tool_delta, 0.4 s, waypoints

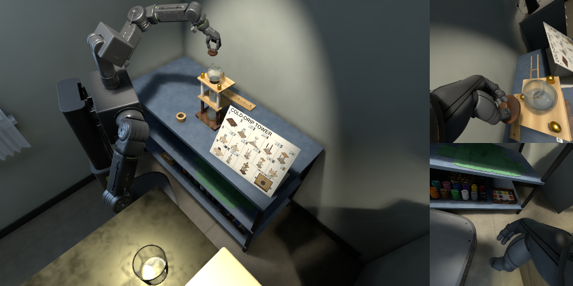R -262 1476 570, -32 91 25, 95 30 13, 34, tips 12 16 105, 20 63 105, 6 62 105, -8 34 55, -18 33 50. L 21 726 1206, -1 100 0, -100 -1 6, 11, tips 13 -27 104, 20 -50 105, 6 -51 105, -8 -36 47, -18 -35 42. Base. Camera 1952, 3 78 63, 100 -4 0

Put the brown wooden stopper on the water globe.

R500500500500500500499t500500500i500499500r500500500l500500500 L562483504500500499489t501487496i499506498m500507497r500500500l500501501 B500500500
